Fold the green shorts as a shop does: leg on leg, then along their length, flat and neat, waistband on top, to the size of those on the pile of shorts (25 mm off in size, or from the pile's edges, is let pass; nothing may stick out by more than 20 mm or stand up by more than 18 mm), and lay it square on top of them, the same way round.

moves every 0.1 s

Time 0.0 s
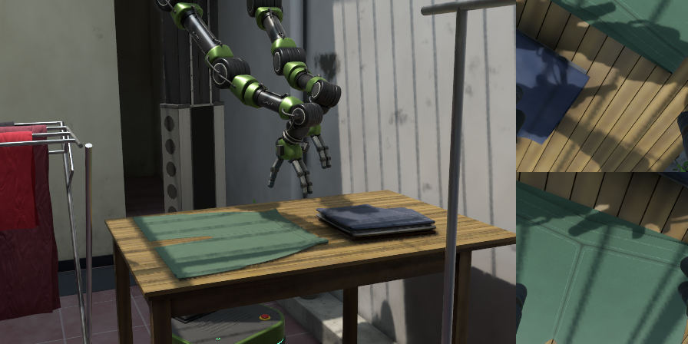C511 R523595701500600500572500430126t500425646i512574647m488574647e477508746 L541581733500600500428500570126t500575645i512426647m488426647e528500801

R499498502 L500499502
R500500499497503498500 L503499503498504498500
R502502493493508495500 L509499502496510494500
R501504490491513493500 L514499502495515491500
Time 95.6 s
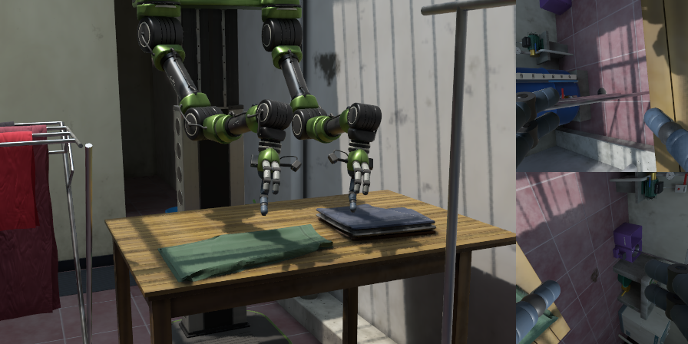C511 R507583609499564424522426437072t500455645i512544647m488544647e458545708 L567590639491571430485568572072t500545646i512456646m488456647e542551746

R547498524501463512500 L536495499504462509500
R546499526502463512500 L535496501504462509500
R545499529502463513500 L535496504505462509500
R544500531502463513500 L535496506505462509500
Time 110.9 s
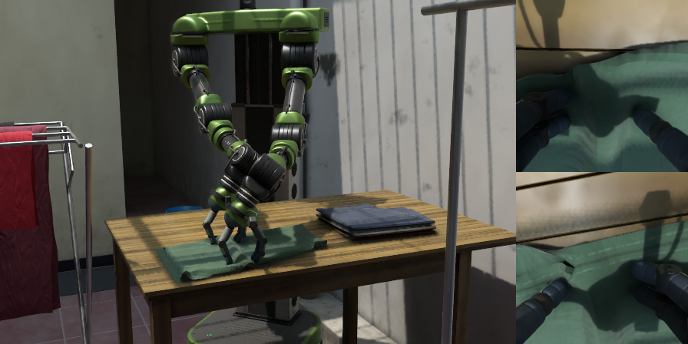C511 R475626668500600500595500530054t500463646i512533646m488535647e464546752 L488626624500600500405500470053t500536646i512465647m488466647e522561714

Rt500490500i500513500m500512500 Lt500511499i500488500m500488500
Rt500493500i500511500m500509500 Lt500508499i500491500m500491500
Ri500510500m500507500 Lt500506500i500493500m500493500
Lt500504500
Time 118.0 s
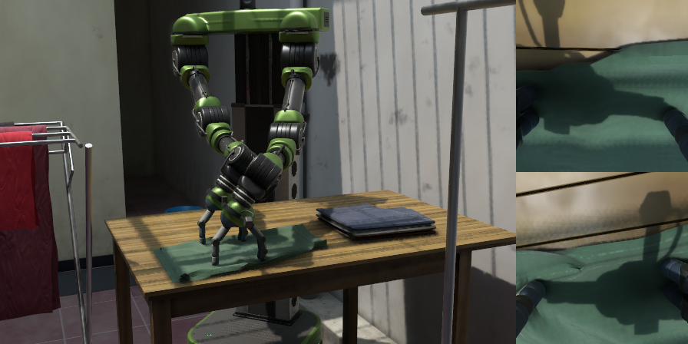C511 R473626668500600500595500530101t500441646i512557647m488560646e462549753 L486626624500600500405500470107t500563645i512438647m488438646e521559713

Ri500515497
L499498501
Rt500488496i500516496
hold
Ri500516496
Rt500487497i500517496
hold
Ri500517495
Rt500487497i500518495
R498497502t500505500i500498499m500490501 L499497502t500491500i500508500m500509500
R498493502t500511500i500490500m500487501 L499493502t500488500i500512500m500513500
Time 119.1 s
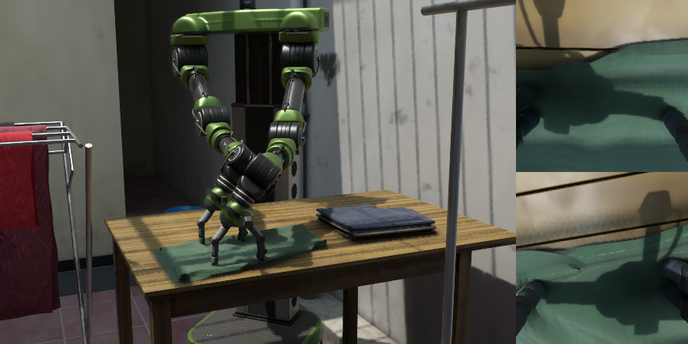C511 R472626668500600500595500530099t500442646i512556647m488558646e462549753 L486625623500600500405500470104t500561646i512440647m488440646e521559713

R498489502t500512500i500489500m500487500 L499488502t500488500i500512500m500513500
R499485503t500512500i500488500m500489500 L499485502t500488500i500512500m500513500
R499483503t500506500i500496500m500496500 L499484502t500490500i500511500m500506500
R498483503t500517498i500487499m500487499 L498483502t500495500i500505500m500505500
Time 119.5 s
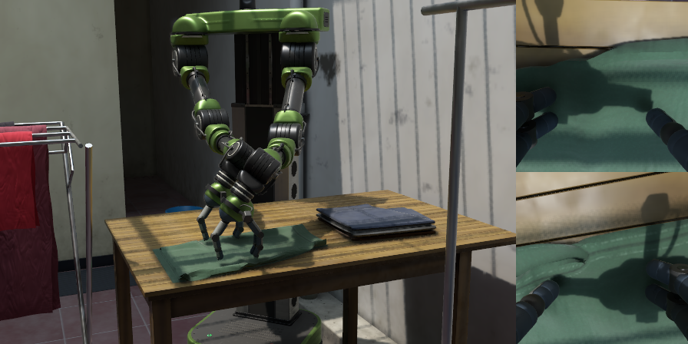C511 R472622669500600500595500530073t500455645i512545647m488544647e461551755 L485621623500600500405500470073t500545646i512455647m488456646e521559713

R497482502t500503500i500497500m500497500 L497482501t500499500i500501500m500501500
R496481501t500508500i500493500m500493500 L496481501t500490499i500507500m500510500
R495480500t500495500i500502500m500503500 L495480501t500498500i500502500m500502500
R493480500t500496500i500502500 L493480501t500492499i500507499m500506499
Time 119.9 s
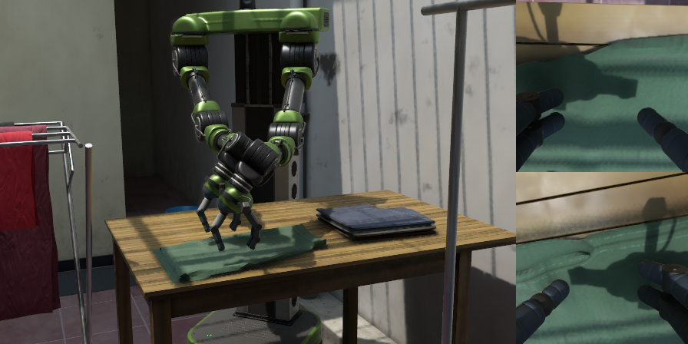C511 R471616668500600500595500530058t500463645i512539646m488538647e460553756 L484615623500600500405500470061t500539645i512460647m488461646e520559713

R491479499m500503500 L491479500t500503500i500499500m500498500
R489478499500501500500 L488478500500501500500
R487477498 L486476499
R485476498 L484476498
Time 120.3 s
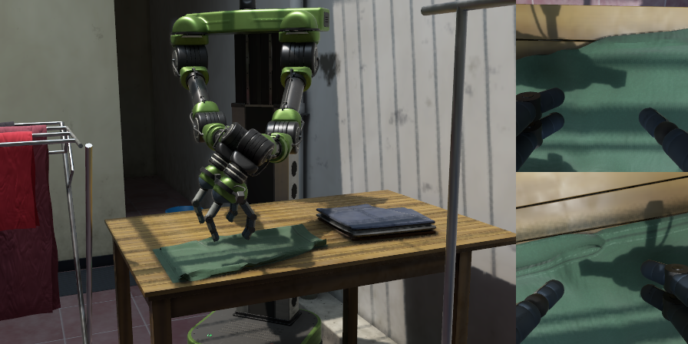C511 R468609668500600500596500529065t500458645i512541646m488541647e459553756 L481608623500600500404500471064t500541645i512460647m488460646e519557712

R483476497500501500500 L482476498500501500500
R481475496500501500500 L480475497
R480474495 L478473497500501500500
R478473495500501500500 L477473497500501500500
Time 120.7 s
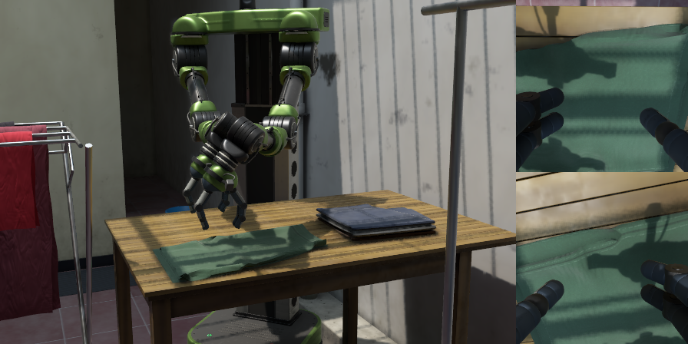C511 R462601666500600500596500528065t500458645i512541646m488541647e456553755 L474600621500600500404500472064t500541645i512460647m488460646e515553710

R477473495500502500500 L475472497500502500500
R475471494 L474471497
R473470493500502500500 L472470496500502500500
R473469493500502500500 L471469496500502500500
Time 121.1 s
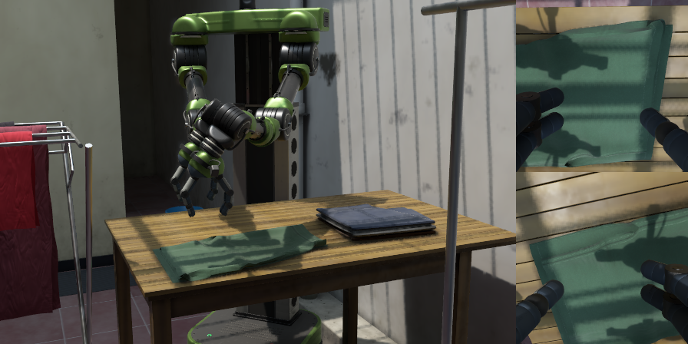C511 R454591663500600500596500527065t500458645i512541646m488541647e453550752 L466591620500600500404500474064t500541645i512460647m488460646e510545706

R471469493 L469468496
R470468493500502500500 L468467496499502500500
R474473494 L472472497
R484483497 L483482499
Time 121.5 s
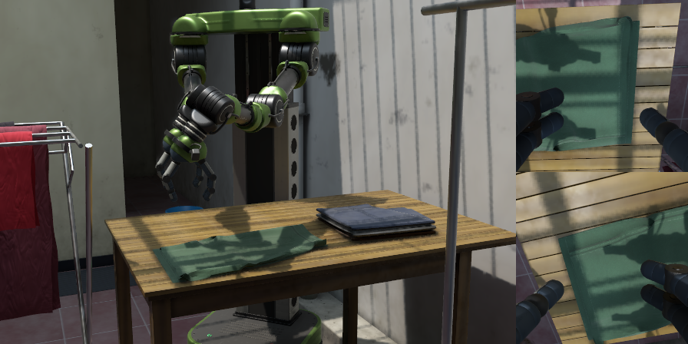C511 R444581660501600500597499524065t500458645i512541646m488541647e448546748 L455581618500600500403500476064t500541645i512460647m488460646e504534703

hold
hold
hold
L500499502
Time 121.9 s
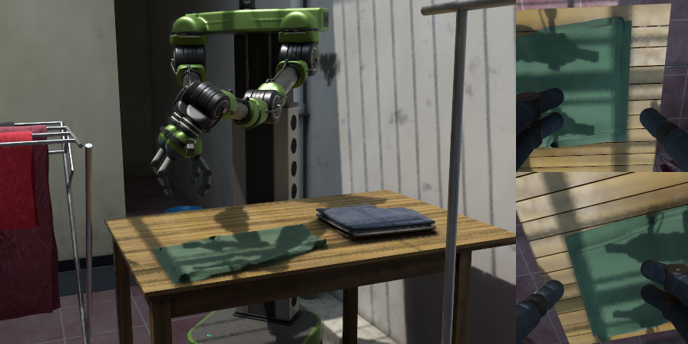C511 R442579660500600500597499524065t500458645i512541646m488541647e448545748 L454579617500600500403500476064t500541645i512460647m488460646e503532702

hold
hold
hold
B507495504
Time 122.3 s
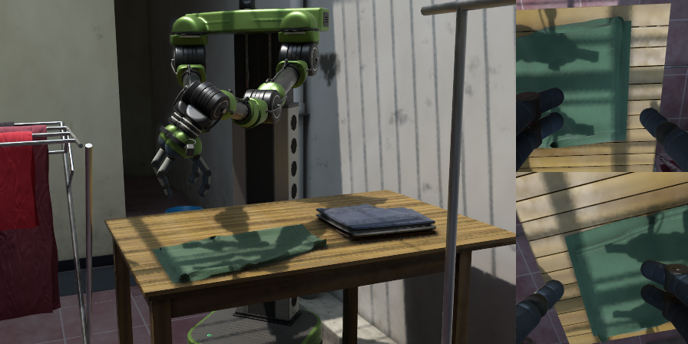C511 R442579660500600500597500524065t500458645i512541646m488541647e448545748 L453579617500600500403500476064t500541645i512460647m488460646e503532702

B518487510
B530479517
B535475519
B533476518
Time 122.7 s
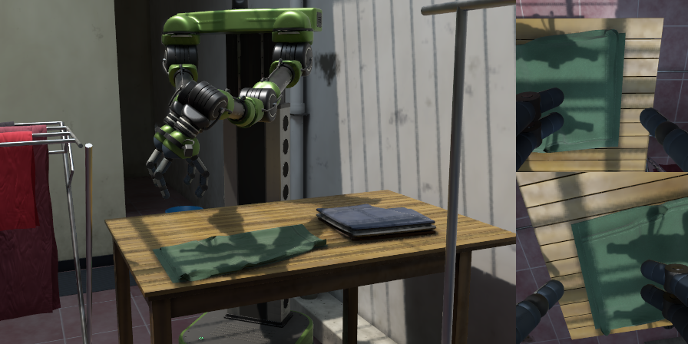C511 R438579652500600500596500528065t500458645i512541646m488541647e440545739 L451579610500600500404500472064t500541645i512460647m488460646e497531696

B524482513
R504496505499500501500
hold
hold
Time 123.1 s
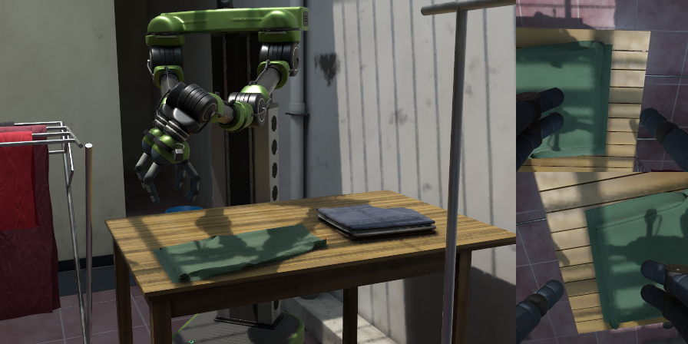C511 R434580646500600500595500530065t500458645i512541646m488541647e435546735 L448580604501600500405501470064t500541645i512460647m488460646e494533693

hold
hold
hold
hold
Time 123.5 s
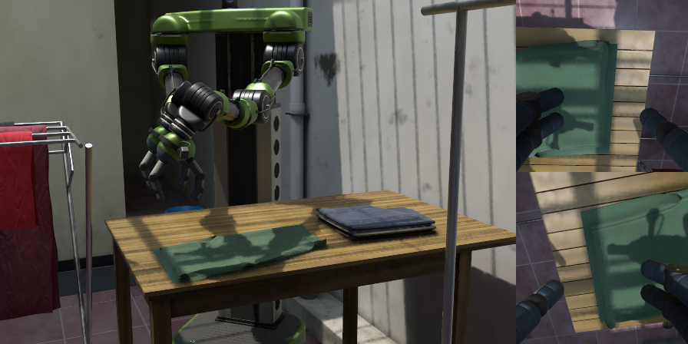C511 R436580647500600500595500530065t500458645i512541646m488541647e436545735 L450579605500600500405500470064t500541645i512460647m488460646e494532693

hold
hold
hold
hold
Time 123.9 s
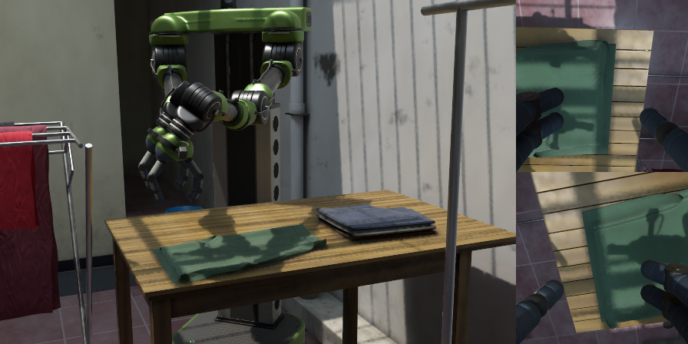C511 R436579647500600500595500530065t500458645i512541646m488541647e436545735 L450579605500600500405500470064t500541645i512460647m488460646e494532693

hold
hold
B503498499
B510492498
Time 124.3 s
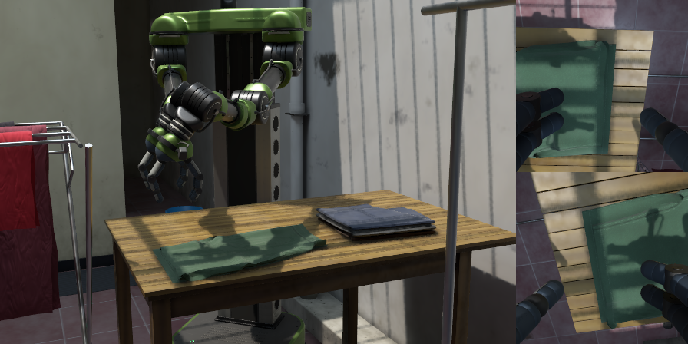C511 R436580647500600500595500530065t500458645i512541646m488541647e435545735 L449579605500600500405500470064t500541645i512460647m488460646e493532692

B516486497
B516486498
hold
hold
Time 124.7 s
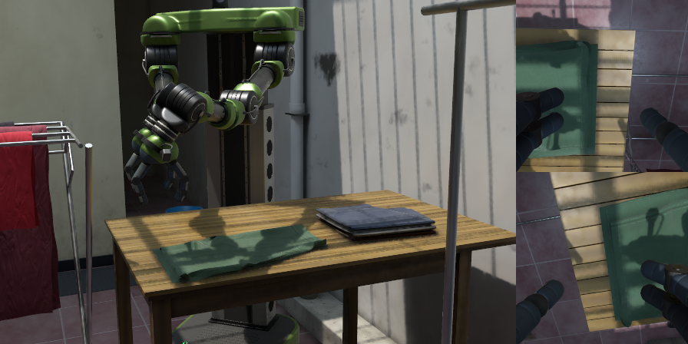C511 R426580643501600500596499529065t500458645i512541646m488541647e428545731 L440580601501600500404501471065t500541645i512460647m488460646e486532689

hold
hold
hold
hold
